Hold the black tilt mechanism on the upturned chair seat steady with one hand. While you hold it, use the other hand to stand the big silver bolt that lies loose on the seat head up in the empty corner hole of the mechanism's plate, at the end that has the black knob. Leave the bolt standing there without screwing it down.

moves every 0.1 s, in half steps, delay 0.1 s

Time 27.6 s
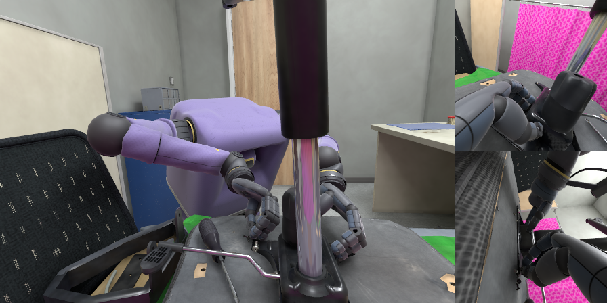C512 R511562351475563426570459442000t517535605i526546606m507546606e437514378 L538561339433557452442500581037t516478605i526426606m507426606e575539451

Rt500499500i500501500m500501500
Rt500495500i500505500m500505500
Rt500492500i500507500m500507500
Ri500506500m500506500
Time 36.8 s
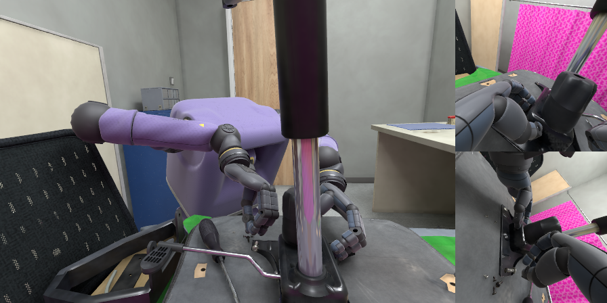C512 R509556346482587454563474427008t517529606i526553607m507553607e427508382 L538561339433557452442500581035t516478605i526427606m507427606e574539452

hold
Rt500499500
hold
R500500502502500500500e508492499
R496504499510498502500e504486501
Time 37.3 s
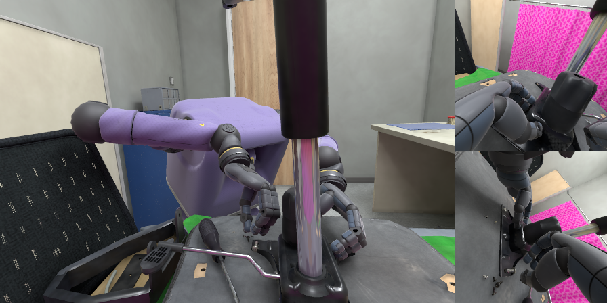C512 R509556346482587454563475427012t517526606i526554607m507554607e427507382 L538561339433557452442500581035t516478605i526427606m507427606e574539452

R494508499518496501500
R492512497526496500500e497484508
R494508497531496495500e496476510
R498500498532496491500e494478509
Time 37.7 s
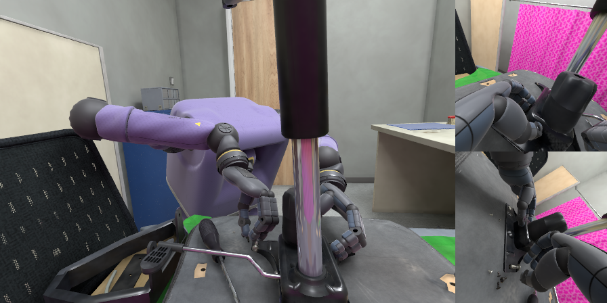C512 R508559346482592465565484425012t517526606i526554607m507554607e426505384 L538561339433557452442500581035t516478605i526427606m507427606e574539452

R499494496529496487500e494482509
R501488494523498484500e494482509
R503486496516498487500e497490506
R502488498510500491500e502498500
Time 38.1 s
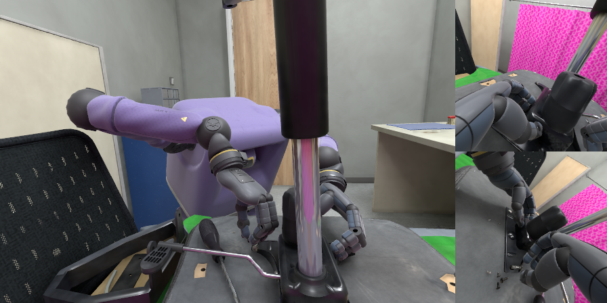C512 R508559345492599485566494425012t517526606i526554607m507554607e423501386 L538561339433557452442500581035t516478605i526427606m507427606e574539452

Re504498499
hold
hold
hold
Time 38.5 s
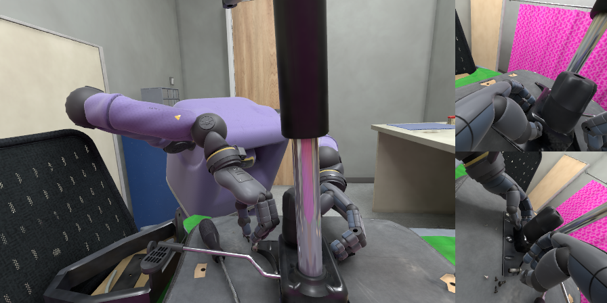C512 R509558345496599489565494425012t517526606i526554607m507554607e422500387 L538561339434557452442500581035t516478605i526427606m507427606e574538452

hold
R501506504
R501520506e506518491
R501532506e506528487
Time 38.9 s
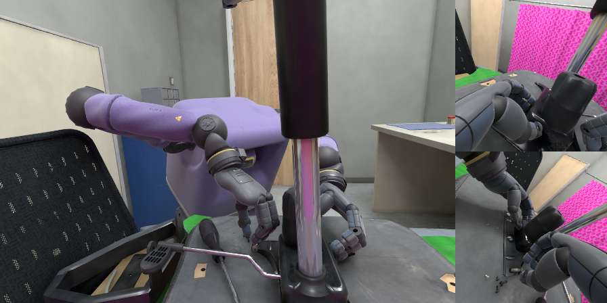C512 R509559345496599489566494425012t517526606i526554607m507554607e423500387 L538561339433557452442500581035t516478605i526427606m507427606e574538452

R499530506e504528488
R499514506e503518492
R501506504
hold
